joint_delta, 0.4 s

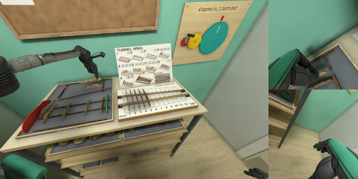R joints 84 111 -125 122 -164 17 -117, 301 -432 711, 0 0 -100, 100 0 0, 96, tips 15 -12 123, 21 106 124, 4 106 125, -13 107 122, -28 104 102. L joints 117 54 -120 63 84 -58 45, 649 470 936, -9 -4 -99, -85 -51 10, 0, tips 15 -38 126, 17 -51 125, 6 -43 67, -10 -40 59, -21 -40 54. Torso joints 219. Base. Head 15 30. Camera 155 24 1280, 74 23 -63, 26 -96 -4

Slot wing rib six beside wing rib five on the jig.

Rt500500500i500500500r500500500 L531498525490506449475500t501487496i501506497m500500498r500499498l501499499 B500500500
